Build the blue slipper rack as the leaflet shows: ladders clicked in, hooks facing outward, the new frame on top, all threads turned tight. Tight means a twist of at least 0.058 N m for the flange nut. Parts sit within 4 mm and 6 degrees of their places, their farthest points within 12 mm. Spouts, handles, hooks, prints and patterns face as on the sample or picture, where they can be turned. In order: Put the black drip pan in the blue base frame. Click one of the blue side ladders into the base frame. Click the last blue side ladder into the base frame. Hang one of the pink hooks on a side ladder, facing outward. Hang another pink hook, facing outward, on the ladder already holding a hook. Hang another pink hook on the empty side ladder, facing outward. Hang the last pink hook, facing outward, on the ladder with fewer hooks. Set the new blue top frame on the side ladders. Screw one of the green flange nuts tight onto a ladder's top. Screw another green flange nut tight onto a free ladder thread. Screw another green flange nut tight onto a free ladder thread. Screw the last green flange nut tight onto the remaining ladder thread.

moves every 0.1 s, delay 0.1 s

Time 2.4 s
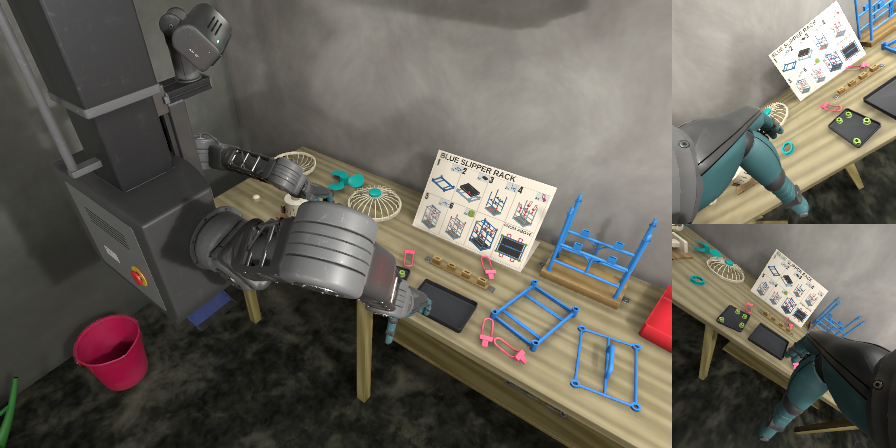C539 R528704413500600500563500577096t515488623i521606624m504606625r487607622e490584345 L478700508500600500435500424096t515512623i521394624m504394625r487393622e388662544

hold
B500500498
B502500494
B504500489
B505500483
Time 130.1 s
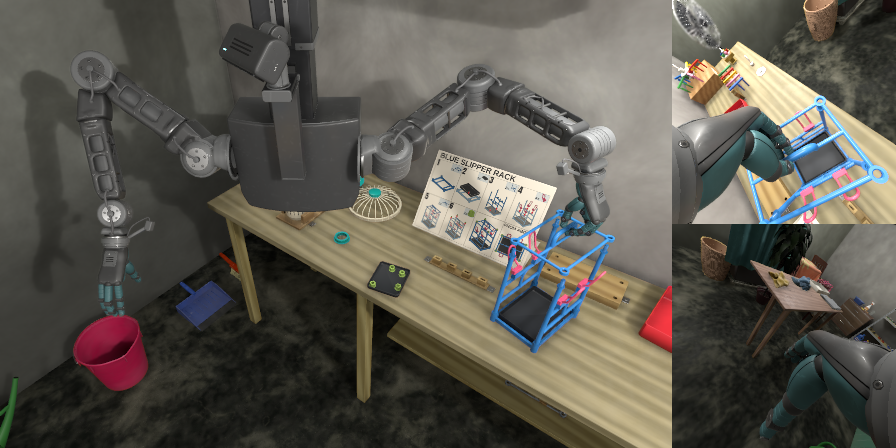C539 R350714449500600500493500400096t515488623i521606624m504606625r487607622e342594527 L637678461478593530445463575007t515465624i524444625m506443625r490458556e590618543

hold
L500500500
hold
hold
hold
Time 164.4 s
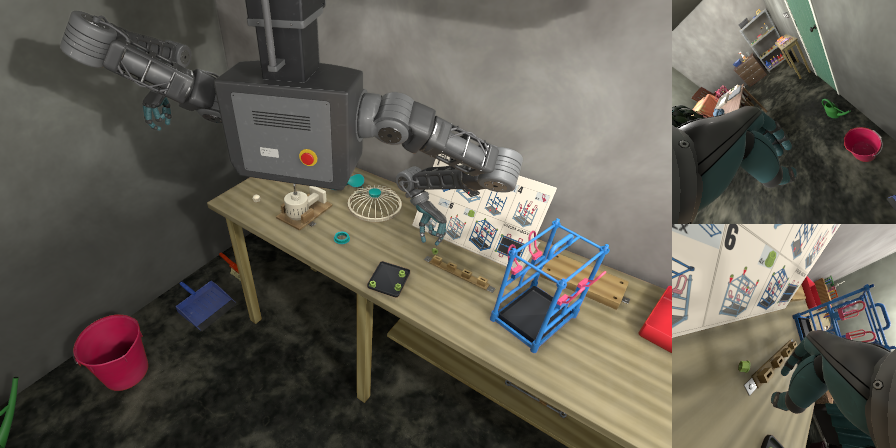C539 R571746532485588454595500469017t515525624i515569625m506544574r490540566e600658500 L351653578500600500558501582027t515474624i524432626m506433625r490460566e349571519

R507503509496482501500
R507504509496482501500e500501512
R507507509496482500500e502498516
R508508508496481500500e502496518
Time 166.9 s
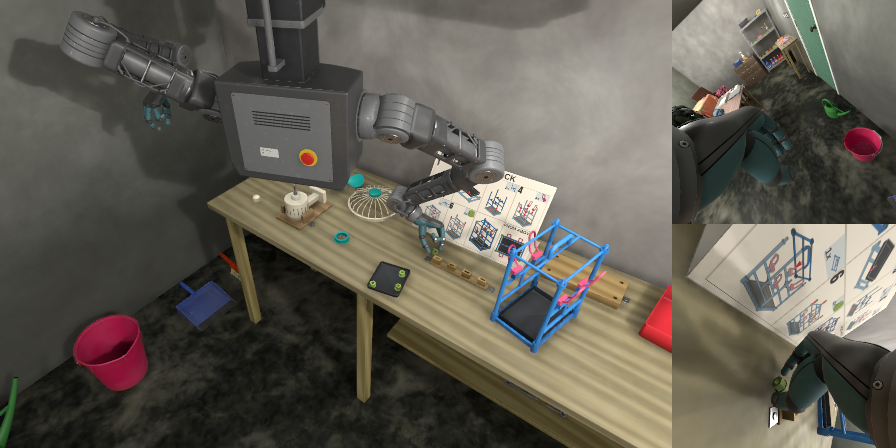C539 R576762538514581442597500523017t515525624i515569625m506544574r490540566e597662517 L351653578500600500558501582027t515474624i524432626m506433625r490460566e349571519

hold
R500500500
hold
Rt500504500i500495500
hold
Rt500504500i500495500
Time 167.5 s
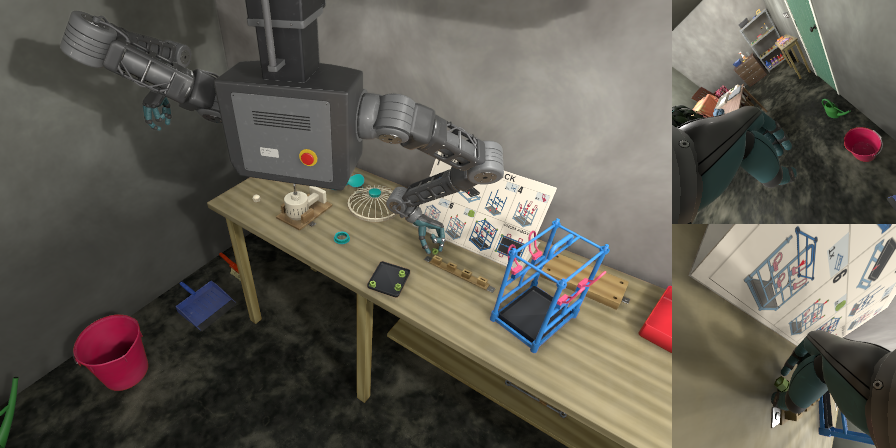C539 R576762538514581443597500523014t515526624i516567626m506544574r490540566e597662517 L351653578500600500558501582027t515474624i524432626m506433625r490460566e349571519

Rt500503500i500495500
Rt500503500i500495500
Rt500503500i500495500
Rt500501500i500498499
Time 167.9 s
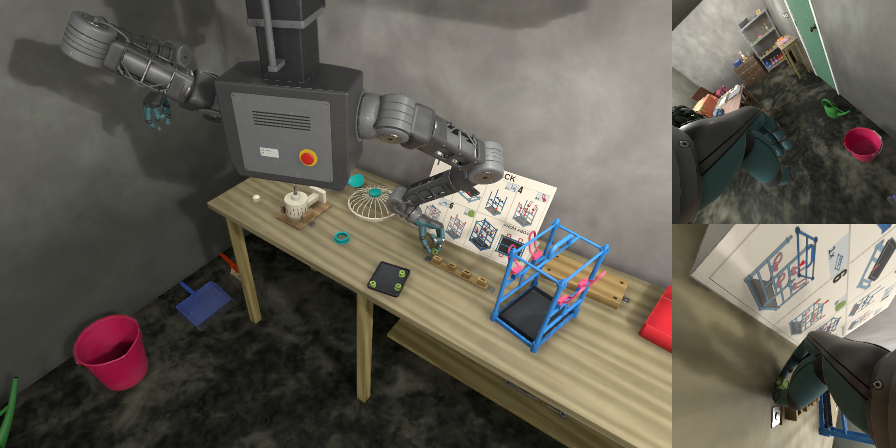C539 R576762538514581443597500523008t515530624i516562626m506544574r490540566e597662517 L351653578500600500558501582027t515474624i524432626m506433625r490460566e349571519

Rt500505499i501494498m500500499r500500499
Rt501509497i502490496m500500497r500500497
Rt501511497i502490497
Rt501511497m500500497r500500497
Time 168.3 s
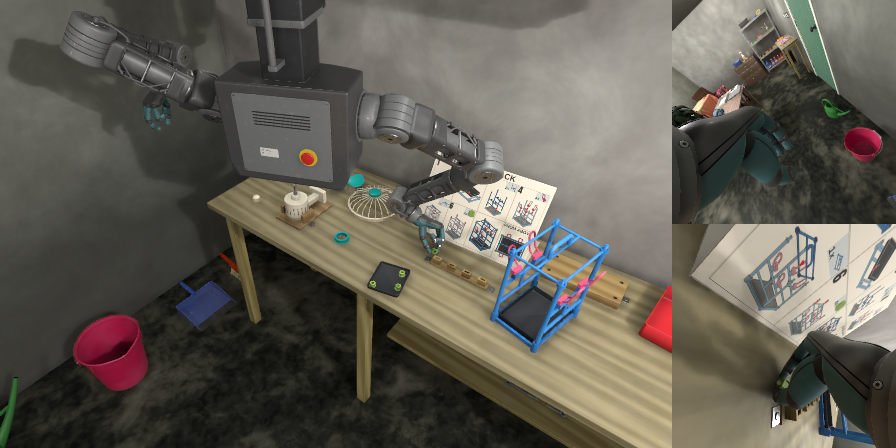C539 R576762538514581443597500523006t515530624i516559625m506544572r490541564e597662517 L351653578500600500558501582027t515474624i524432626m506433625r490460566e349571519

Rm500500497r500500497
Rm500500497
Rm500500497r500500497
hold
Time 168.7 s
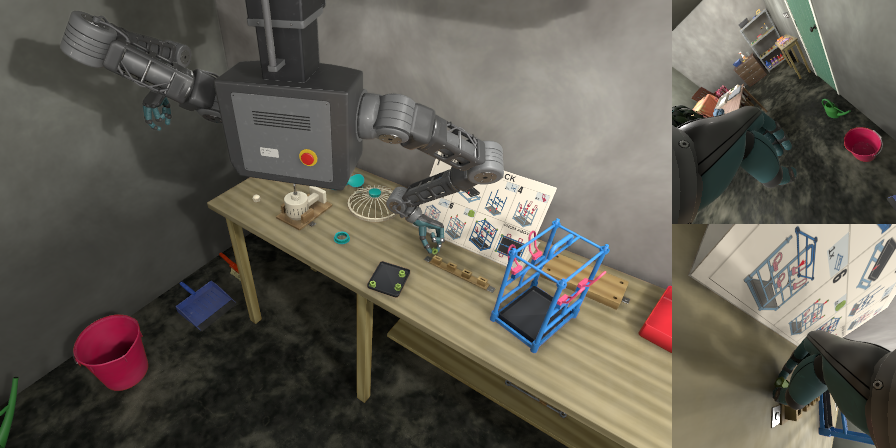C539 R576762538514581443597500523006t515531624i517559625m506544568r490541560e597662517 L351653578500600500558501582027t515474624i524432626m506433625r490460566e349571519

Rm500500497r500501497
R500499500502500501500
R500498499504500501500m500500497r500501498
R500497499507500501500
R500497498510500502500m500501498r500501499
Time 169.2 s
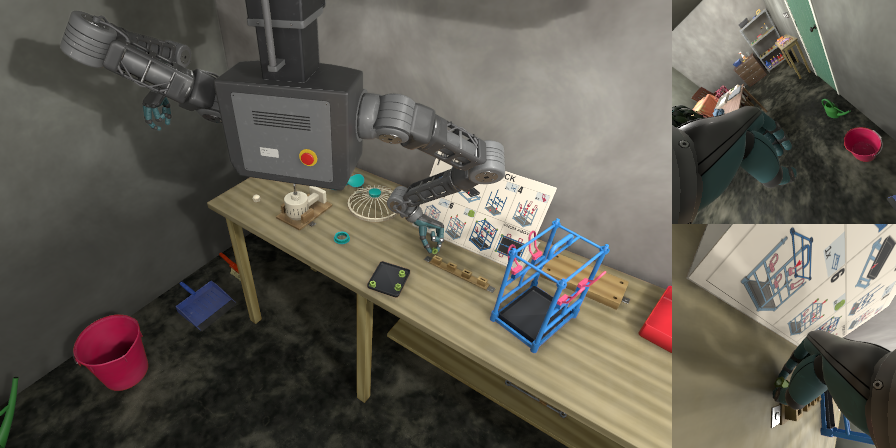C539 R576762538513583446597500523006t515531624i517559625m506544565r490542557e598661515 L351653578500600500558501582027t515474624i524432626m506433625r490460566e349571519

R500496497513500503500
R501496496515500503500
R500497497516500503500
R499497498517500504500e509480495
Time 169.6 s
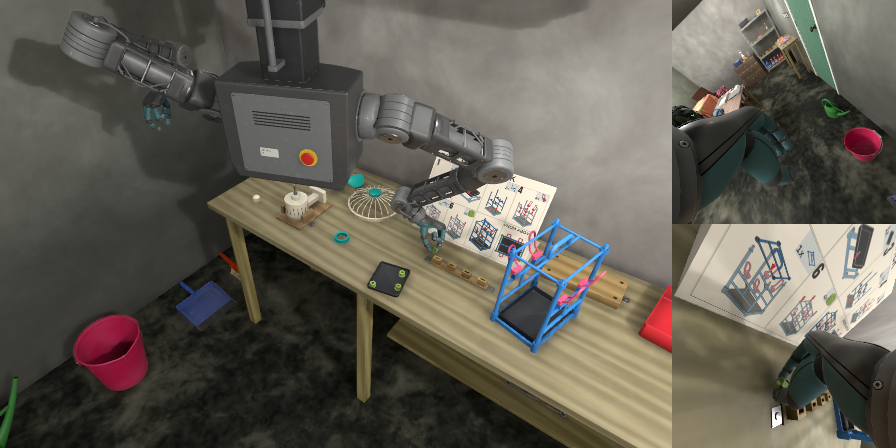C539 R576761537509593464597500523006t515531624i517559625m506545563r490543556e602655507 L351653578500600500558500582027t515474624i524432626m506433625r490460566e349571519

R499498499515500504500e510475517
R500498500512500502500e508476532
R500499498510500502500e503478540
R503499497507500501500e501480536
